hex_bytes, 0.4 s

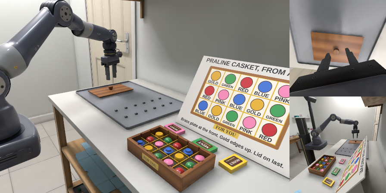R -190 292 1138, 1 100 0, -47 1 -88, 50. Base. Camera 393, 0 34 94, 100 -1 0

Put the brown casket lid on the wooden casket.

7407788C77ED8088568C0800800800
